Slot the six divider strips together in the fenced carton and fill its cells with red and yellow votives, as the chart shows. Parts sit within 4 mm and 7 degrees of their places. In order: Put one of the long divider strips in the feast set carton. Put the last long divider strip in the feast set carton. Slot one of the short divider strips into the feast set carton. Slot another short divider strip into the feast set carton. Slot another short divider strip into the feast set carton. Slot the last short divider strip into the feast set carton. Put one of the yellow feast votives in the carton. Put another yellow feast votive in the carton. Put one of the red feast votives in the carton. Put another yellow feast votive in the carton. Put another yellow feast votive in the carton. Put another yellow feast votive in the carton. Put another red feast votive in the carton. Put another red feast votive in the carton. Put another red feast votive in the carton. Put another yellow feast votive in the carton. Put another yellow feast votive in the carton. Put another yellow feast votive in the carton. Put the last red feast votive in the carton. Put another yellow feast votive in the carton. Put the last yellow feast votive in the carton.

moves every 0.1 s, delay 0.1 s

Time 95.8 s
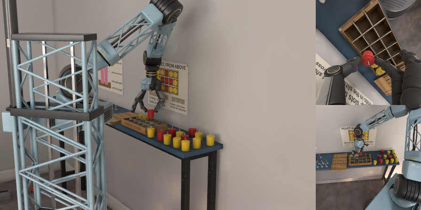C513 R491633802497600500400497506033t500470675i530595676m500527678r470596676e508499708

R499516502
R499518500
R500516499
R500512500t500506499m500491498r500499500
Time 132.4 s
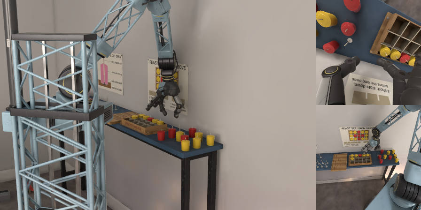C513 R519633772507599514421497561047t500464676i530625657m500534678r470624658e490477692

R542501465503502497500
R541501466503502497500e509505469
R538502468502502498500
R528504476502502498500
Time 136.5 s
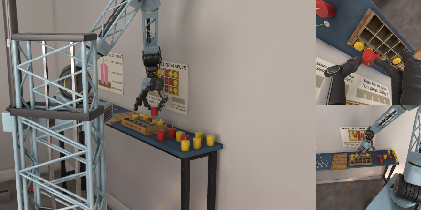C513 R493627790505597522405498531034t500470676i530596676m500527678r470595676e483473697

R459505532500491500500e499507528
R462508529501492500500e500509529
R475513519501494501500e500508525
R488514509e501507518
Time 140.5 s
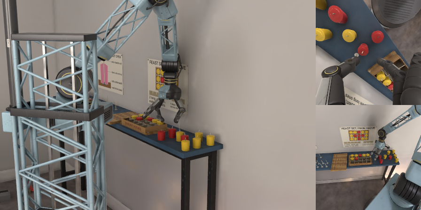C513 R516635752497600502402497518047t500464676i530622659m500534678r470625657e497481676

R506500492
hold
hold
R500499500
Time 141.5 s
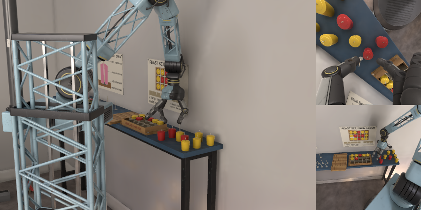C513 R518635749497600501402497518047t500464676i530622659m500534678r470625657e497481673

R500522502
R500520500t500502500i500503498m500498500e512511509
R500515500t500505500m500495500e509508506
R500510500e505505504
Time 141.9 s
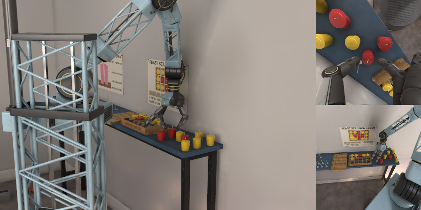C513 R518645750497600500402497518044t500465676i530623658m500532678r470625657e503486678

Rt500505500m500495500e501502502
Rt500505500m500495500
Rt500503499i500499501m500496499r500499501
R500500500t500505498i500495505m500492497r500494505
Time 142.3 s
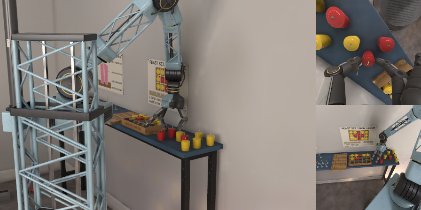C513 R518646750497600500402497518036t500469676i530624657m500528678r470625657e503487678

Rt500507498i500493506m500488496r500493506
Ri500493506r500493506
R500498500t500508498i500492506r500492506
R499490501i500492506m500489497r500492506
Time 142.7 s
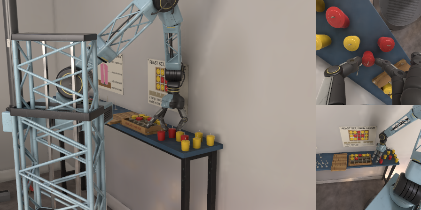C513 R518646750497600500402497518034t500470676i530618663m500527678r470618663e503487678

R497480504i500492506r500492506
R489472513t500507498i500492505r500492505
R480469524i500492505r500492505
R473476534e487489516
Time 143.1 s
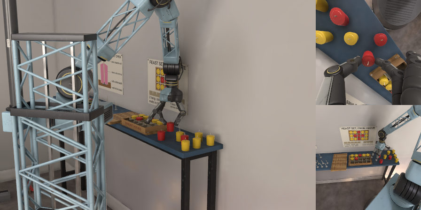C513 R515637753497600501402497518034t500470675i530607670m500527678r470608670e499483678

R468486539i500494503r500493504e493496525
R467494542e496500532
R466498543i500496502e497502535
R465500542500500500500i500496502r500497501e497504536
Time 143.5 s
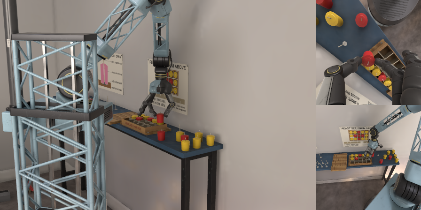C513 R501631771497600500402497518034t500470675i530601674m500527678r470600674e494479688

R465501542e496506536
R466501541i500497501r500498501e496507535
R469502538i500497501r500496501e496507533
R477504529e498507526
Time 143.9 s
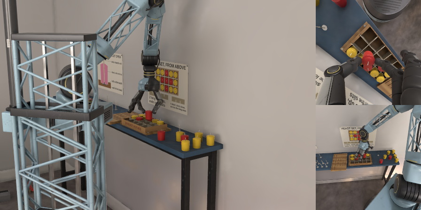C513 R486632789498600500402498518034t500470675i530597676m500527678r470598675e492482704

R485505518e499506517
R493502508e500503508
R498500502e500500501
Re500500499
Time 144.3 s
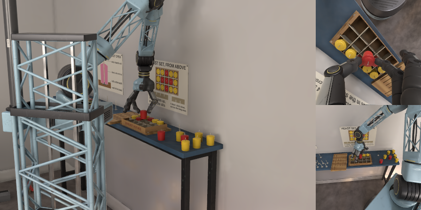C513 R481633796497600500402498518034t500470675i530595676m500527678r470594676e492484712

hold
hold
hold
R500505500
R500511500
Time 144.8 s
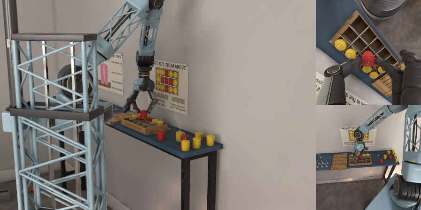C513 R481633796497600500402497518034t500470675i530595676m500527678r470594676e492484712

R500516501
R500518500
R500516500
R500513500t500505499m500492498
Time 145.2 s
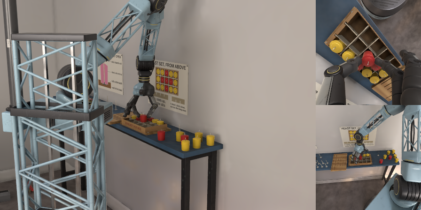C513 R481641796497600500402497518034t500470675i530595676m500527678r470594676e494488717

R500508500t500502500m500497500
Rt500499500m500501500
R500500499
R500500500t500499500
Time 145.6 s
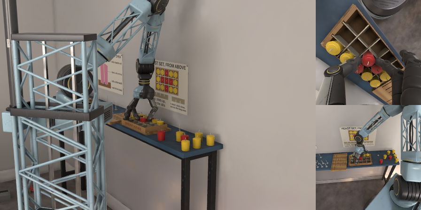C513 R481643796497600500402497518037t500469676i530595676m500529678r470594676e494489718

Rt500499500m500501500
Rt500499500i500502499r500502499
Rt500499500
Ri500511494m500501500r500511495
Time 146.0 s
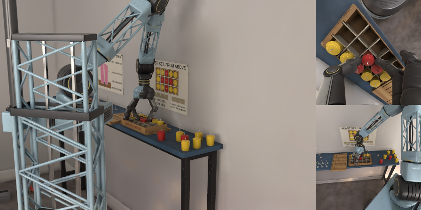C513 R481643796497600500402497518038t500468676i530596676m500529678r470595676e494489718

R500499499t500499500i500517490r500519490
R501492497i500516490m500501500r500517490
R504484492t500498500i500515490m500502500r500516489
R509482478t500497500i500511492m500504500r500512491e498486473
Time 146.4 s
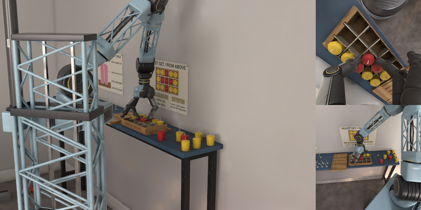C513 R481641795497600500402497518040t500467676i530612666m500530678r470612666e494488717

R514484464t500497500i500509493r500509493e498484463
R519489455i500506495r500505496e498484460
R520495452r500503497e498486461
R521499451e498489462
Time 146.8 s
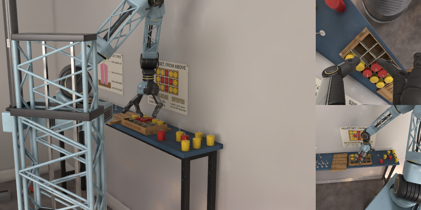C513 R488635779498600501402498518046t500464676i530623658m500534678r470623658e492481703

R521500451i500501499e497491463
R520500451e497492463
R520500452e496492464
R520500453e495493466
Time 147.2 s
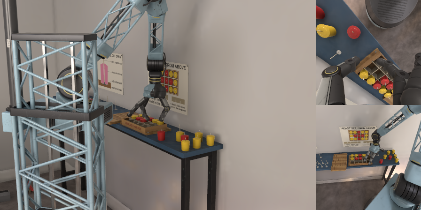C513 R498635755497600501402497518047t500464676i530624657m500534678r470624657e491476682

R518500456e495494469
R514500467
R509500479
R505500491
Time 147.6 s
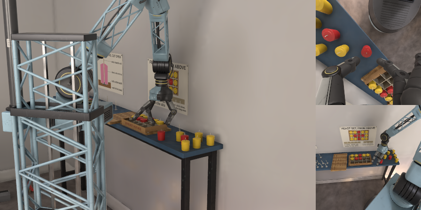C513 R504635740497600501402497518047t500464676i530624657m500534678r470624657e489474671

R501500497
hold
hold
hold
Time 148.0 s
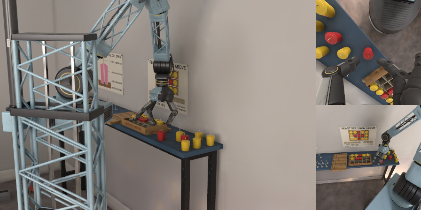C513 R505635739498600500402498518047t500464676i530624657m500534678r470624657e489474671

R500509500
R500517501
R500521501
R500519500t500502500m500498500
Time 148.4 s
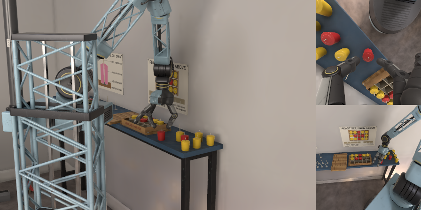C513 R505640740497600500402497518047t500464676i530624657m500534678r470624657e491476673

R499515499t500505500m500495500
R500509500
Rt500505500m500495500
R500501500t500505500m500495500
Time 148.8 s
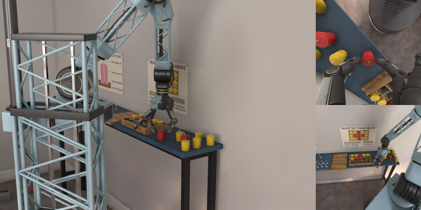C513 R505646740497600500402497518039t500468676i530624657m500530678r470624657e495479677

Rt500503499i500499501m500496499r500499501
Rt500505498i500495504m500492497r500496504
Rt500507498i500493506m500488497r500493506
Ri500492506m500489497r500492506
R500498500t500508498i500492506m500489497r500492506
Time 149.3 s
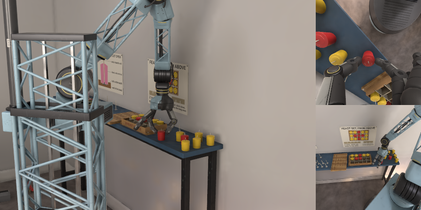C513 R505646740498600500402498518034t500470676i530619661m500527678r470620661e495479678

R499490501i500492506r500492506
R497481506i500492505r500492505
R493475519i500492505r500492505
R488474534i500492505r500492505e490493506
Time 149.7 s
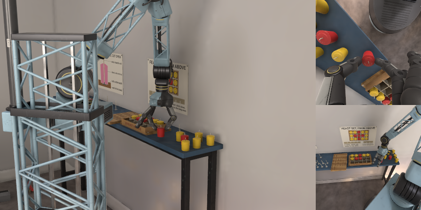C513 R504640742498600500402498518034t500470676i530609668m500527678r470610668e493477676

R484481545i500492505r500492505
R482490549i500492504r500492505
R481496552i500491504r500491504
R481499552501500500500
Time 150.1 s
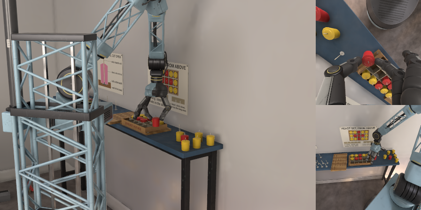C513 R496633764498600500402498518034t500470676i530599674m500527678r470599674e491477688

R481500551
R483500547
R487500536
R491500524e504507515
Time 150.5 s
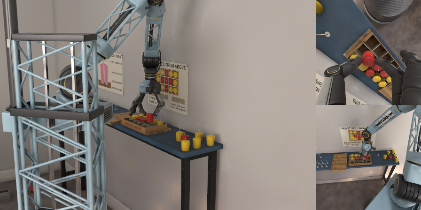C513 R489633783498600500402498518034t500470675i530595675m500527678r470595676e492481703

R496499511
R499500503
hold
hold
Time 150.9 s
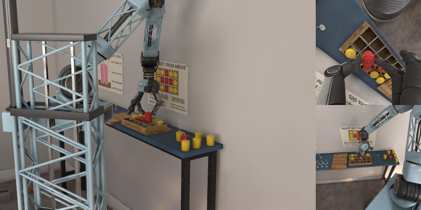C513 R488633787498600501402498518034t500470675i530595675m500527678r470595676e493482705

hold
R499504499
R499510499
R500516499
R500518499
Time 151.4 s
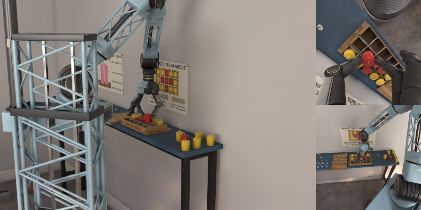C513 R487636786498600501402497518034t500470676i530595675m500527678r470595676e493483706

R500515499
R500512500t500506499m500492498
R500507500t500502499m500497499
R500503500t500499500m500501500
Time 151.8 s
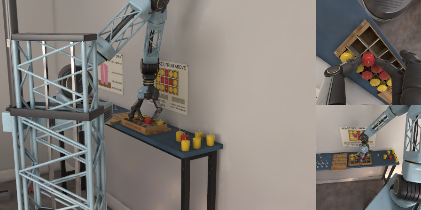C513 R487643786497600501402497518035t500470676i530595675m500528678r470595676e496487710

hold
R500500500t500499500
Rt500499500m500501500
Rt500498500i500502499r500502499
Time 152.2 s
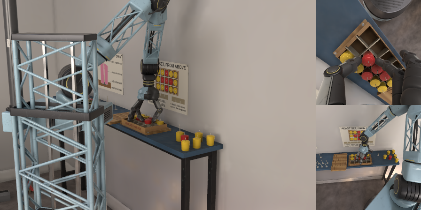C513 R487643786498600501402497518037t500469676i530595675m500529678r470595676e496487710

Rm500501500
Ri500508496m500501500r500508496
R501499499i500514492r500515492
R502492497i500521488m500501500r500521487
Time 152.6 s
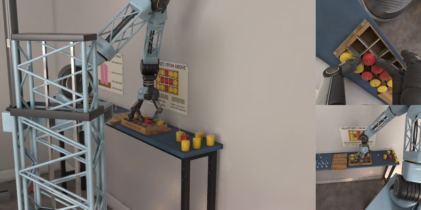C513 R487643786498600501402497518040t500467676i530600673m500530678r470600673e496487710

R506484492t500498500i500516490m500502500r500518489
R516481480t500497500i500511492m500503500r500513490
R526484468t500497500i500508494m500503500r500507494
R532490460r500503497e504493458
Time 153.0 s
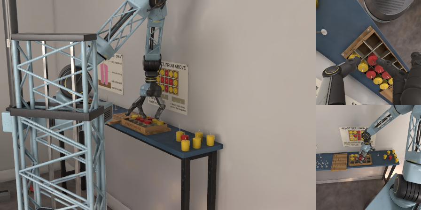C513 R492637780498600501402498518044t500465676i530619661m500533678r470621660e494483703

R533495457i500504497r500503497
R534499457r500503497
R534500457r500503497
R534500457r500503497
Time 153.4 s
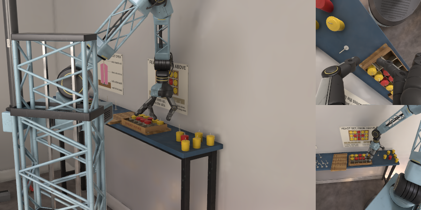C513 R507635762498600501402497518047t500464676i530625657m500534678r470618663e495480686

R534500457r500503497
R533500458499500500500e504504465
R530500461e504505467
R523500470e501503477
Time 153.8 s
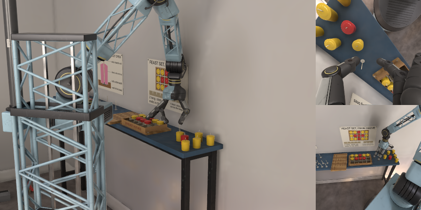C513 R521635743497600501402497518047t500464676i530624657m500534678r470616665e496481670

R515500481r500506495e500501487
R508500491e500500495
hold
R500500500500500500500r500505496
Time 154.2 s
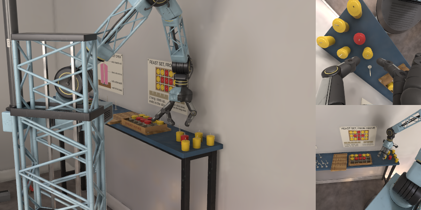C513 R527635736497600501402497518047t500464676i530624657m500534678r470618663e497482662

Rr500505496
Rr500505496
Rr500504496
Rr500503497
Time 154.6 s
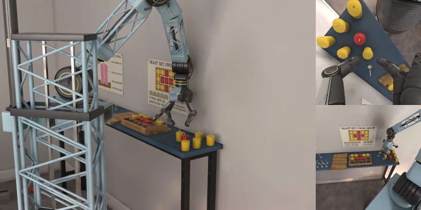C513 R527635736497600501402497518047t500464676i530624657m500534678r470622659e497482662

hold
R500502500
R500509500
R501517501
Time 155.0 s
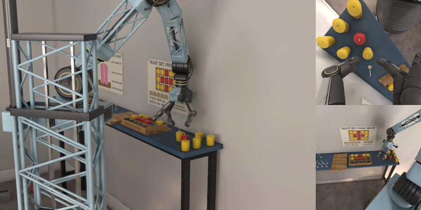C513 R527635736497600501402497518047t500464676i530624657m500534678r470624657e497482662

R501521501
R500520500499500500500t500502500m500498500
R499515500t500505500m500495500
R500510500
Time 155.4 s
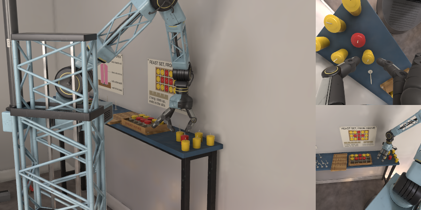C513 R527644736497600500402497518045t500465676i530624657m500533678r470625657e502486666

Rt500505500m500495500
Rt500505500m500495500
R500500500t500502499m500496499r500499501
Rt500504499i500497502m500492498r500495504
Rt500507498i500493506m500488496r500493506
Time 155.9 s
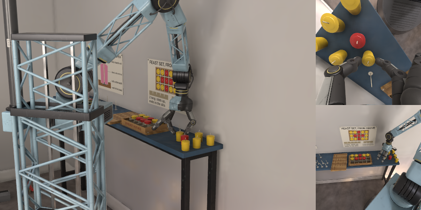C513 R527646736497600500402497518036t500469676i530624657m500528678r470624657e503487667

Ri500493506m500489497r500492506
R499498500t500508498i500492506m500489497r500492506
R499492501i500492506r500492506
R497484503i500492506r500492505
